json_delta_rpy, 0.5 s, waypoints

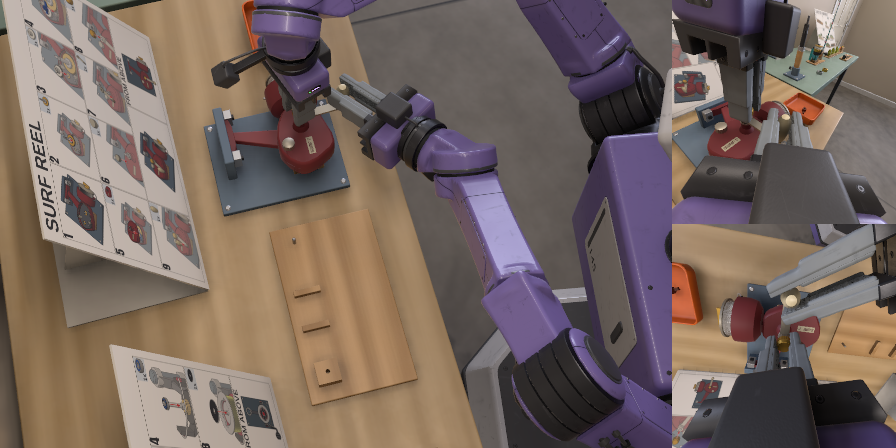R 513 -256 116, 0 0 -100, -48 88 1, 17. L 453 -270 122, 68 -72 -17, -73 -69 0, 16. Base. Camera 492 477 1321, -1 -42 -91, -100 8 -3

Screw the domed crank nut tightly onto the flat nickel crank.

{"right": {"position": {"x": -0.2, "y": -0.3, "z": -0.3}, "rotation": {"roll": -0.2, "pitch": -0.3, "yaw": -56.8}, "grip": 0.00}, "left": {"position": {"x": -0.1, "y": -0.2, "z": 0.1}, "rotation": {"roll": 0.1, "pitch": -0.1, "yaw": 0.0}, "grip": 0.00}}
